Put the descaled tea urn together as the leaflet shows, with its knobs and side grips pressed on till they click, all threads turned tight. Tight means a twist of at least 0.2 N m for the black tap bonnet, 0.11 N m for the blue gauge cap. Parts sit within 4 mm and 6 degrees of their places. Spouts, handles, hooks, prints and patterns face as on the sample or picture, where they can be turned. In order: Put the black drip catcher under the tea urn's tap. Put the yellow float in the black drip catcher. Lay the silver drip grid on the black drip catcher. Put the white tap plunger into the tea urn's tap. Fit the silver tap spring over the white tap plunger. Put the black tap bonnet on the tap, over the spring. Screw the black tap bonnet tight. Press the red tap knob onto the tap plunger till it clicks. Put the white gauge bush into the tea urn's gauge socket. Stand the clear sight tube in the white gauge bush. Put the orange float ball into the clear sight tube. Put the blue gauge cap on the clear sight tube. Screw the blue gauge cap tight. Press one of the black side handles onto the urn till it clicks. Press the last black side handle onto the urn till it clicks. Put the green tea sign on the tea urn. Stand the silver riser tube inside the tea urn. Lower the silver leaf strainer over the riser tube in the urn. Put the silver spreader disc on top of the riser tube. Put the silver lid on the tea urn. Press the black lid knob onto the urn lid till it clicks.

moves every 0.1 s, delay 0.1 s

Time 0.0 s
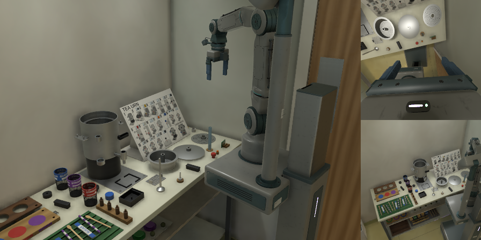C523 R546611649500600501569499573110e582539570

hold
B498500495
B492500484
B484500467
B477501450
R502499500 B471502437
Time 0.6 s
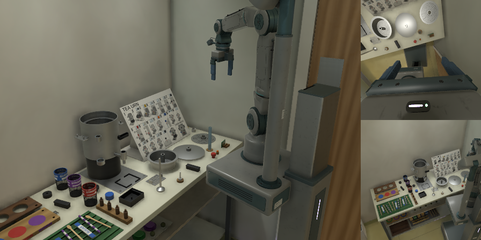C523 R557611649500600501574499567110e587539567

B468502430
R501500500 B466502428
B466502428
B467502432
B472502441
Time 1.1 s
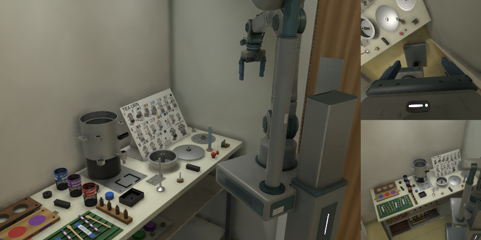C523 R593611642500600501589499546110e601539555

B478501453
B485501469
B493501486
R498500500
hold
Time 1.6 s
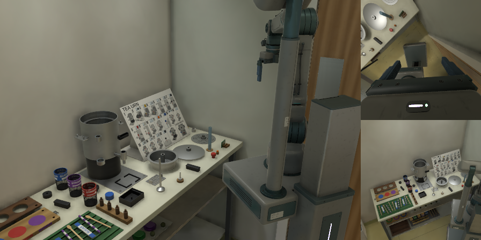C523 R606611637500600501593499536110e605539550

hold
hold
hold
hold
R500501500 B500500500
R500505500e500505500
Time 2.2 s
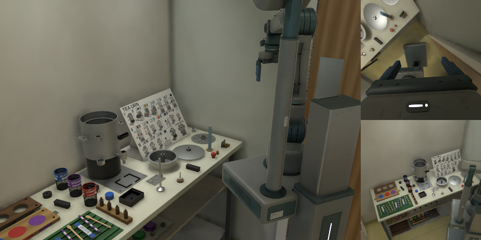C523 R606611637500600501593499537110e605539550

R500512500e500512500
R500519500e500519500
R500524500e500522500
R500527500e500523501
R500525500e500522500
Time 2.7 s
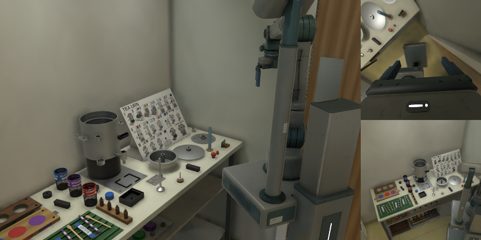C523 R606619637500600501593499537110e605545550

R500522500e500521500
R500520500e500521500
R500520500e500521500
R500520500e500521500
R500521500e500521500
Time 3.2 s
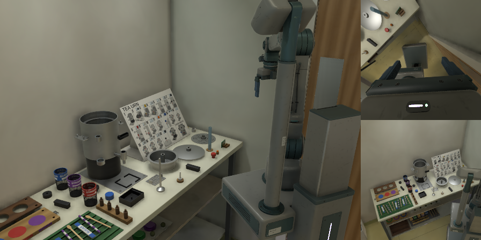C523 R606632637500600501593499537110e605559550

R500521500e500521500
R500520500e500521500
R500520500e500521500
R500517500e500521499
R500511500e500518499
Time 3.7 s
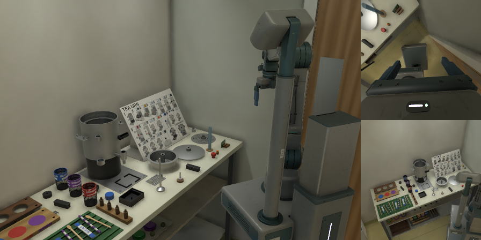C523 R606642637500600501593499537110e605568550

hold
hold
hold
hold
hold
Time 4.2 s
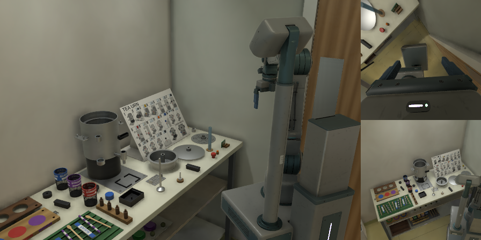C523 R606644637500600501593499537110e605572550

R492502495
R482503490
R469504484501498500500
R461504480502497501492
R454505477502496501500
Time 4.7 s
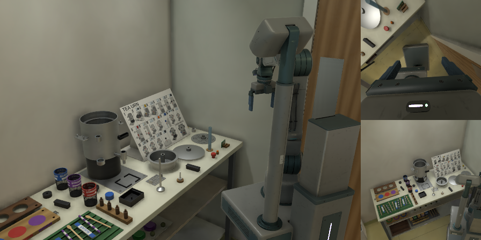C523 R595646631500600502592499539103e604572543

R450506477502495501500
R448507477502494501500
R447507477503494502500
R447506477503494502500
R447506478503494502500
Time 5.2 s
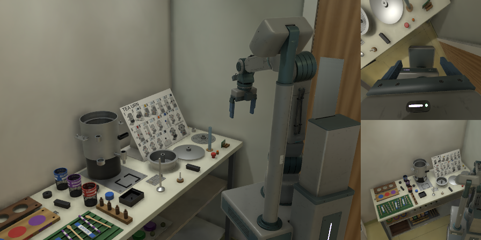C523 R568649617497600507588499548102e604573534

R447507478502494502500
R447508478502494502500e497500499
R448509477503494502500
R449509476503495503500
R451511473502494503500
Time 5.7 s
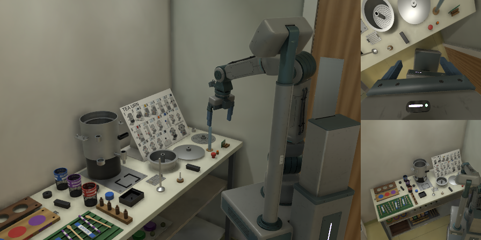C523 R541654604493599512582499557102e602573535

R452513472502494502500
R453515470503494502500
R454516469503494503500
R457518467502494503500
R458520466502494502500
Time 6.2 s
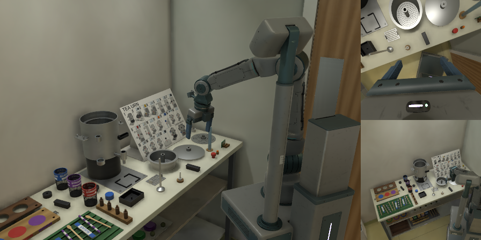C523 R517662587488598515576499565102e599572545

R460521464502495502500
R462522463502495503500
R465524461502494503500
R467526460502494503500
R468527460502494503500
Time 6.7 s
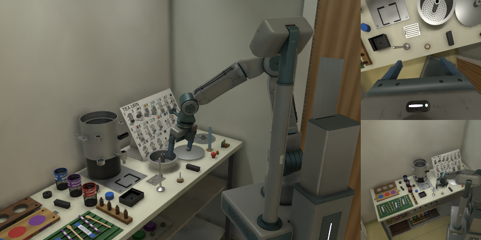C523 R499674566482597517569500572102e586576565

R469527460502494503500
R469527460502494503500
R468528460502495503500e453520506
R467527462502495502500e452523502
R465526466502494502500e454524497
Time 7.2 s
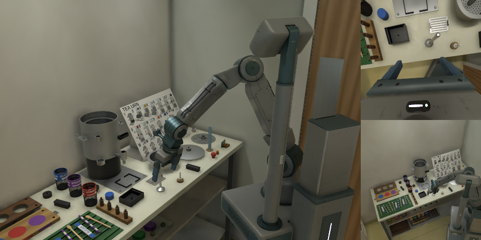C523 R483688545476595518561500579102e562585569

R466522474502495503500e460523495
R468518484502496503500
R471511498501496502500
R474506508
R476508515500498501500
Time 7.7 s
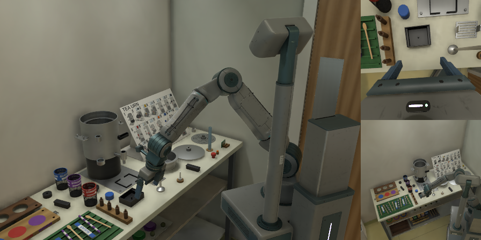C523 R467696538472594519555500583102e546596567

R478513516
R484515512500499501500
R491512507
R497507502
R499502500
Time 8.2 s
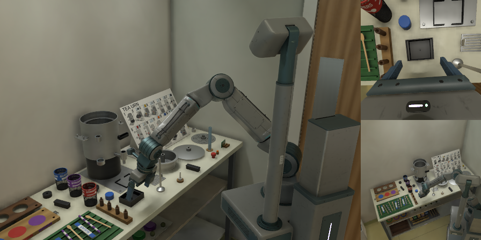C523 R459702543471594518554500584102e541601569

R500500500
hold
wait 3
R497507502
R494513504
R493518505
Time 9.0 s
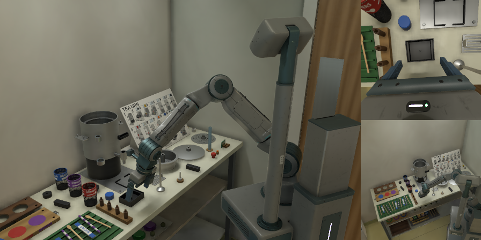C523 R458704543471594518554501584102e540602569

R494516504500500501500
R496512503
R498507502
hold
hold
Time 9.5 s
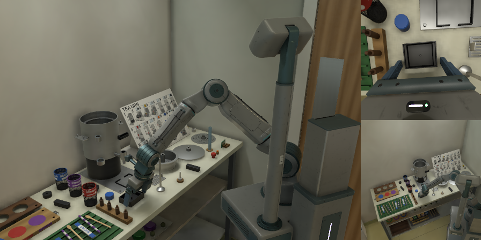C523 R456711545470594518554501584102e537606569

R500500500500500500478
hold
hold
R500500500500500500495
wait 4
R500492501
R499483504
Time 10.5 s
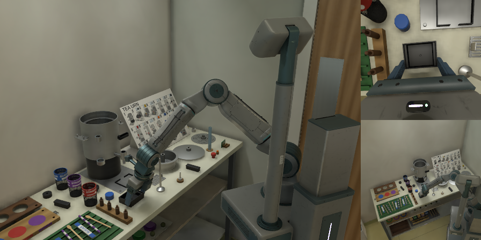C523 R456711545470594518554501584083e536606569

R497479514e508495509
R495482525501501500500e508497514
R492487537500502500500
R489490545500502500500
R489495551500502500500
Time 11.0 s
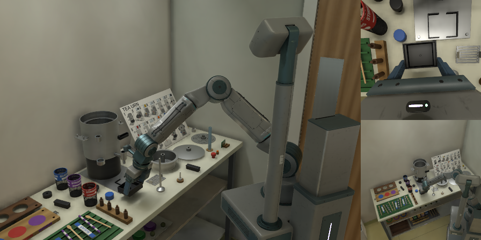C523 R452702556470594519556501583083e540605577

R489499550
R490504543501501500500
R492509533e498513516
R495511520500501500500
R498511510
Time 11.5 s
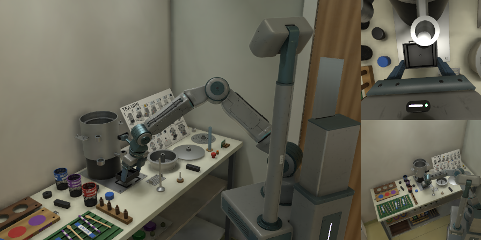C523 R447704578471594520557500582083e540611586

R500507503
hold
hold
hold
hold
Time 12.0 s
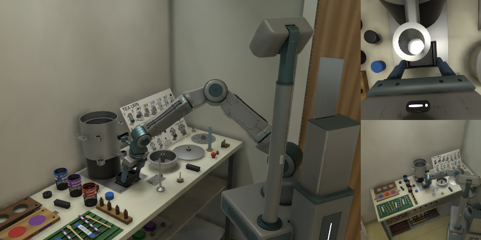C523 R446706580471594520558500582083e539612586

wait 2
R500501500
R500503499
R500504499499500500500
R500505499
R500504500
R500503500
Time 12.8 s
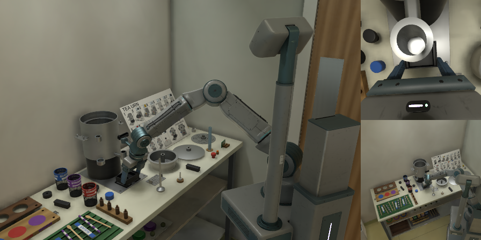C523 R446708579471594519558501582083e539612586

R500502500
R500502500
R500502500
hold
R501501500
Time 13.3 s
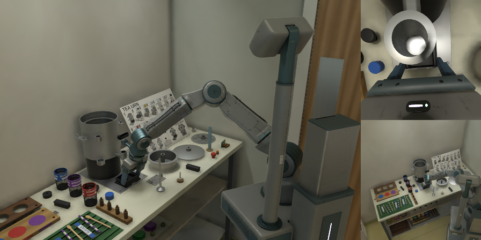C523 R446709579471594519558501582083e538613586

hold
hold
hold
R500500500500500500510
R500500500500500500508
hold
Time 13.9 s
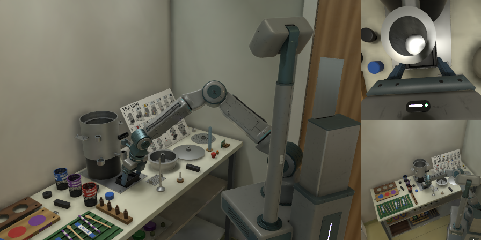C523 R446710579471594519558501582089e538613586

hold
hold
hold
R503491499
R506481497
R510470497
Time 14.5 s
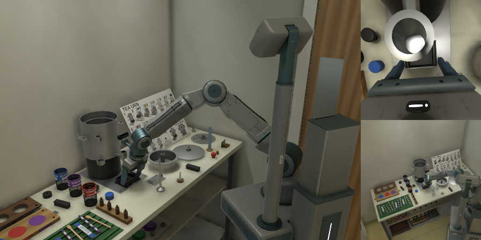C523 R447706579471594519558501582091e540611586

R514465500501500500500
R519464510501501501500
R523467520501502502460e531477505
R527474532501502502460e533479509
R529480540502503502460e534481510
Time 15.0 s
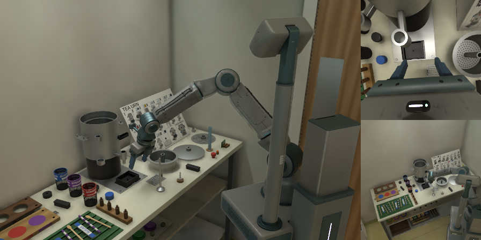C523 R457689586469593522559501581051e554598587

R529486545502503502480
R528491548502503503500
R527494550502502503500
R527496550503502502500
R526499550503503502500
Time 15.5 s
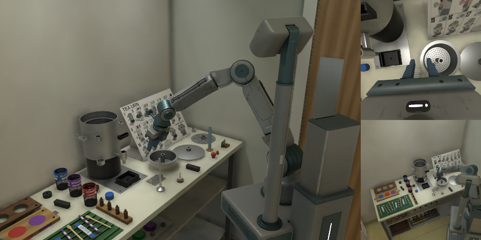C523 R470684609466590526562501578031e567593592

R525501550502503502500
R525502550502503503500
R525503551502503503500e520503515
R525504550503503502500e519505517
R524505551503502502500e517507517
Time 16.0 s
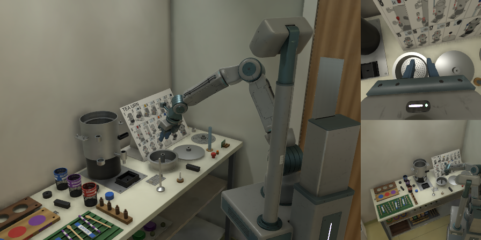C523 R483686639464587532567500574031e579593600

R524505551503502502500e515507516
R524505550503503503500e515509517
R524506550503503503500e515510517
R524506551503503502500
R523506551502503502500
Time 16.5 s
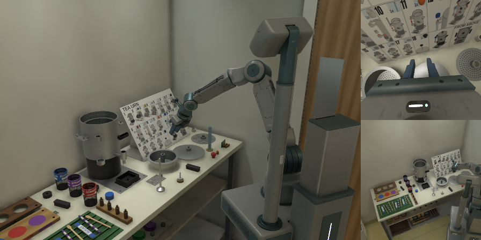C523 R493688663461584537570500572031e585596608

R523506550502502503500
R524506551503502503500
R524505551503503502500
R524506550503503502500
R524506550503503502500
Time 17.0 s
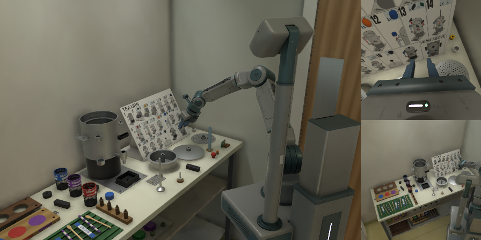C523 R505691690460581543573500568031e592605619

R524507551503503502500
R522507550503502502500e515529521
R521506545503502502500e514529519
R518506538503502502500
R511508527
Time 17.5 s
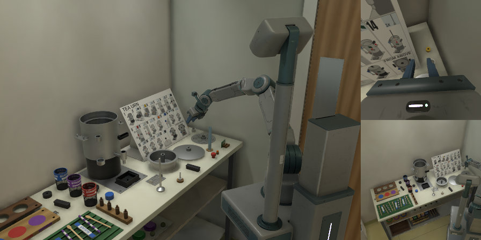C523 R516695718459577549576500565031e600622631

R503511519501501501500
R496516515501501501500
R491520514
R491519511
R494514508
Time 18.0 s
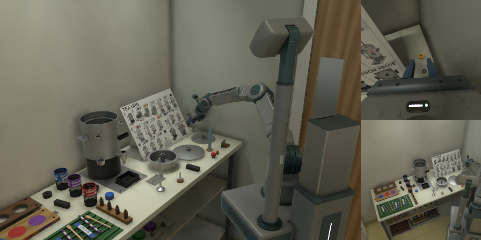C523 R514703726459576550577500564031e596632636

R497506504
hold
R500500500
hold
hold
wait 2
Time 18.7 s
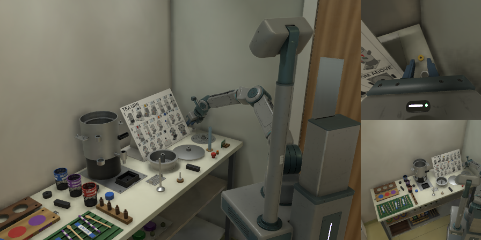C523 R513705727459576550577500564031e595634636

R497505504
R494510507
R492514509
R493512508
R495509506
